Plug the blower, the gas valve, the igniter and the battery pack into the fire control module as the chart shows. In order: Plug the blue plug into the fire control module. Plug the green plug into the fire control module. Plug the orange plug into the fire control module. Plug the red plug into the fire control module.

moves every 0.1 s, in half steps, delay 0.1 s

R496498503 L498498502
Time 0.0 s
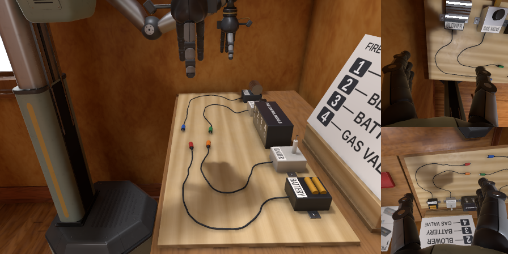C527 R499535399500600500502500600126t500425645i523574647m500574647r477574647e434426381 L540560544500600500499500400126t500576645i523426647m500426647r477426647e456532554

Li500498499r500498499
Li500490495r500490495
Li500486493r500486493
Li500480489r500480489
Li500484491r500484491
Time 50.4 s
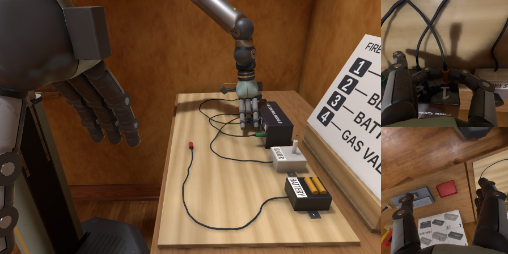C527 R471535297500600500527500596126t500425645i523574647m500574647r477574647e405426297 L551606472509599492515507599007t500515628i523416643m500490629r477419644e493488509

L522492496
L511496496
L501500496
L497500495
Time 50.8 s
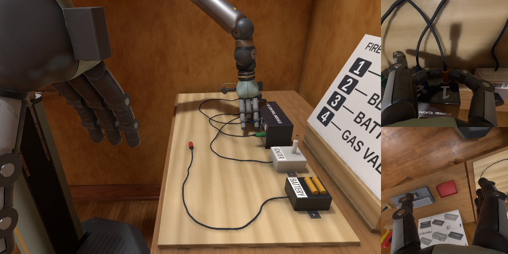C527 R472535297500600500527500596126t500425645i523574647m500574647r477574647e405426297 L550606472511599492515507599007t500515628i523416643m500490629r477419644e493488510

L495500495
hold
hold
hold
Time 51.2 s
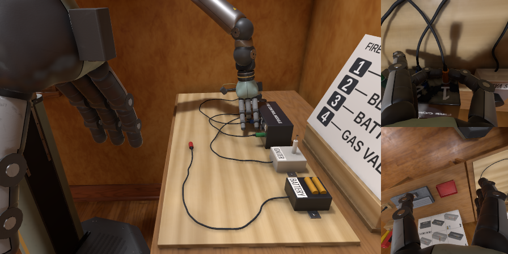C527 R472535297499600500527501596126t500425645i523574647m500574647r477574647e405426297 L550606472511599492515507599007t500515628i523416643m500490629r477419644e493488510

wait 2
L498500498t500490494i500498499m500517490
Lt500500501i500499500m500501500
L500498500t500501500
L498498500m500500499
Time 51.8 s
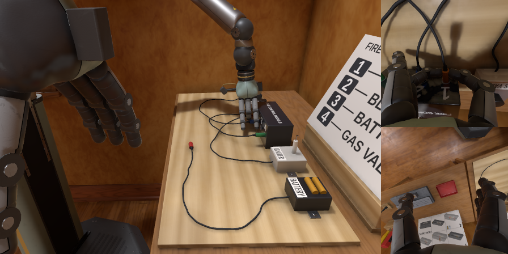C527 R472535297500600500527500596126t500425645i523574647m500574647r477574647e404426297 L550606472511599491515507599009t500516628i523415643m500489630r477419644e492488510

L496492499t500500499m500500499
L493482497t500501499m500499499r500499499
L480470490500498500500t500504500i500496498m500494500r500495497
L463462479500492500500t500505500i500489493m500493500r500487492
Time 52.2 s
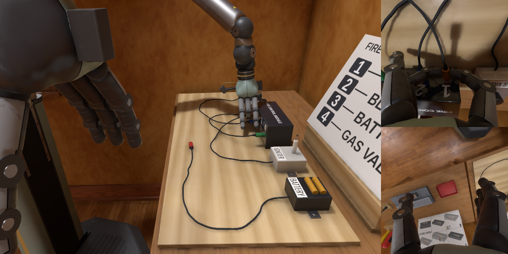C527 R472535297499600500527501596126t500425645i523574647m500574647r477574647e404426297 L550603471511599491515507599012t500518628i523415643m500488630r477419644e492486513

L441462463502472500500i500488491m500494501r500487492e497478515
L424466446502450502500t500501501i500492494r500487491e500490502
L419476441500438502500t500499501r500490492e503500493
L425486442500436502500i500489491r500492494
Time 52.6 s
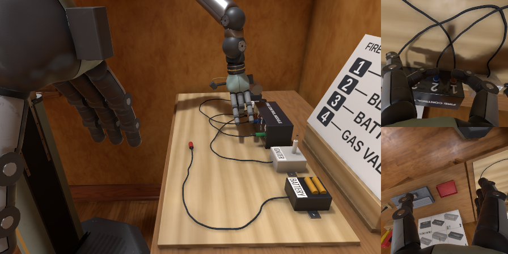C527 R472535297499600500527501596126t500425645i523574647m500574647r477574647e404426297 L538596463512599494495506600022t500522628i523408638m500482630r477406636e491483516

L430492447502436502500i500490492
L435496450502436502500i500492493r500497498
L434500448500434502500
L435502450500434500500
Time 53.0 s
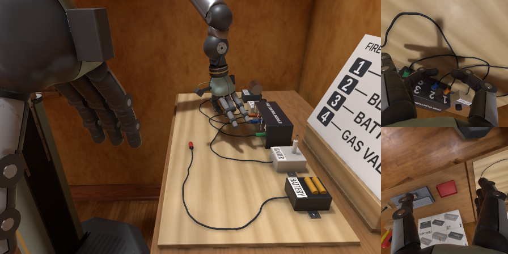C527 R472535297499600500527500596126t500425645i523574647m500574647r477574647e405426297 L521594450512599502443505582021t500521629i523398630m500482630r477397629e493488508

L435504450500434502500e509526445
L434510448500436502500r500499499e508524441
L430520445500434502500
L430530447500438502500
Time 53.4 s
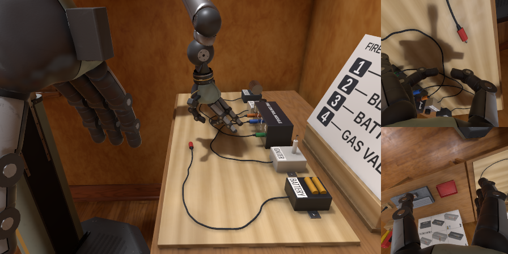C527 R472535297500600500527500596126t500425645i523574647m500574647r477574647e405426297 L507596438508599508411504545021t500520629i523398629m500482630r477399630e495494496

L445538458498450500500r500498498
L464540475498466500500
L484532491500482500500
L493522497
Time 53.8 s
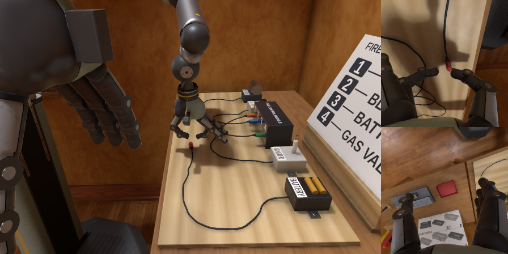C527 R472535297500600500527500596126t500425645i523574647m500574647r477574647e405426297 L497604430504599510401503514021t500520629i523398629m500482630r477399631e493502488

hold
L500502502
hold
hold
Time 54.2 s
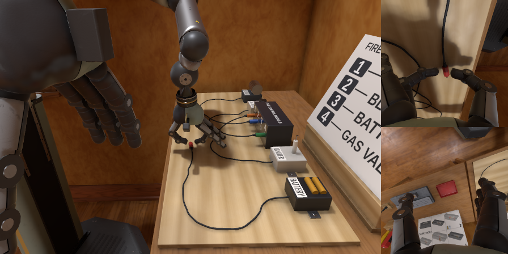C527 R472535297500600500527500596126t500425645i523574647m500574647r477574647e405426297 L496607430504599510401503513021t500520629i523398629m500482630r477399631e493503488

L498508511t500502500m500498500
L497518517500498500500m500497500
L497526517500496500500
L498528513
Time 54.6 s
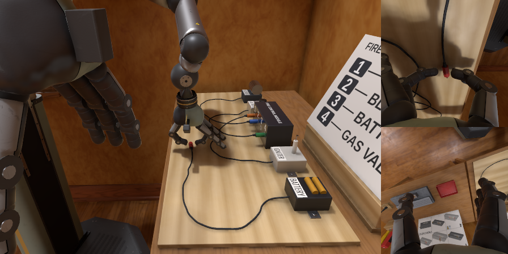C527 R472535297500600500527500596126t500425645i523574647m500574647r477574647e405426297 L496610432504599511401503512024t500522629i523398629m500480631r477399631e492505489

L497522507
L498512502
hold
hold
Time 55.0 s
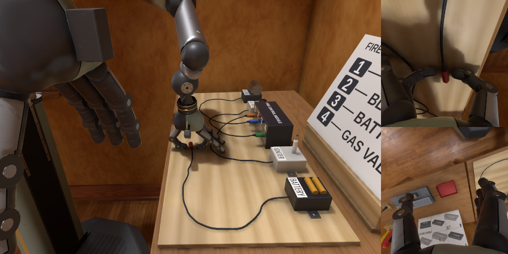C527 R472535297500600500527500596126t500425645i523574647m500574647r477574647e405426297 L496614433504599511401503511025t500522628i523398629m500479631r477399631e491507489

Lt500501501
hold
Lt500498501m500502500r500498498
L498500502498498500500t500496501m500505500
hold
Lt500496500m500505500r500498498
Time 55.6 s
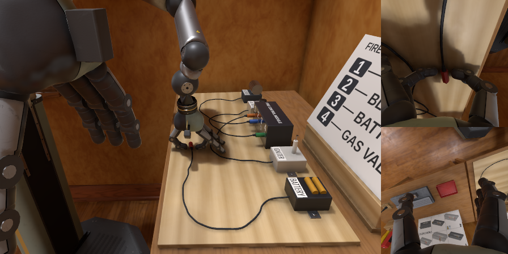C527 R472535297500600500527500596126t500425645i523574647m500574647r477574647e405426297 L496614433504599510401502510021t500520628i523398629m500481630r477399631e491507490

Lm500505500
Lt500497500m500505500
L498498502m500505500
L498488502t500502501m500501500
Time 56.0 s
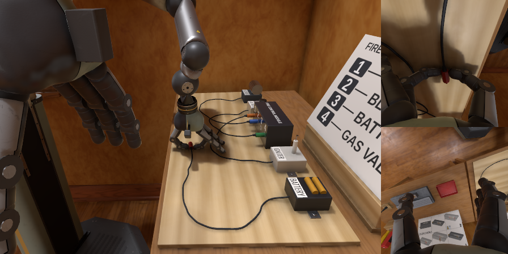C527 R472535297500600500527500596126t500425645i523574647m500574647r477574647e405426297 L496614433503599510401502510014t500517628i523398629m500486630r477400631e491507490

L501474504500504500500t500494496i500503502m500511493r500499499
L509448506500522500500t500486491i500506505m500522484r500502502e515462505
L518426509500540500500t500480486i500506505m500528477r500505504
L531426514500554500500i500506505m500526480r500507505
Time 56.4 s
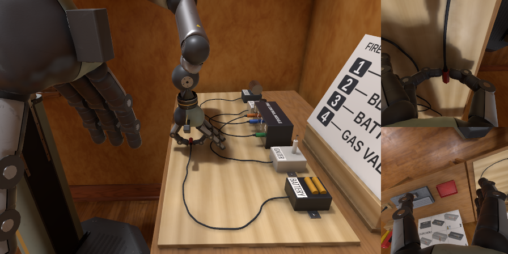C527 R472535297499600500527500596126t500425645i523574647m500574647r477574647e405426297 L497608433504599509402502517009t500517628i523400631m500490628r477401632e492503491

L547438521502562502500t500480488i500506505m500527481r500507505e520426516
L558456525502564502500t500481488i500507505r500507505e515432515
L567472527500564502500i500507504r500507504e507452523
L565490530500564502500i500507504m500528479r500507504e502472520
